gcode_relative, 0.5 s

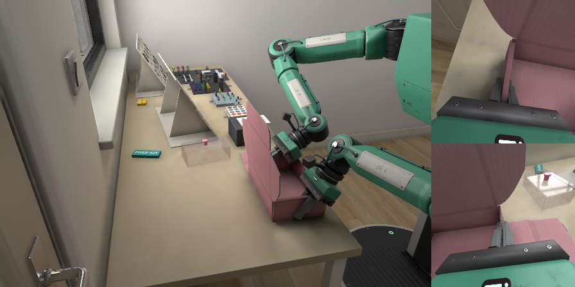R 607 -109 48, 88 1 -48, 1 -100 0, 2. L 579 118 23, 56 1 -83, -1 -100 -1, 10. Base. Camera 930 759 625, -17 -86 -48, -98 21 -3

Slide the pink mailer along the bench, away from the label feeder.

T1 G91 G1 X-16.0 Y-2.0 Z45.1 A1.8 B5.0 C1.0 S22.1
T2 G91 G1 X-0.2 Y0.4 Z2.3 A-0.2 B0.3 C0.2 S0.0
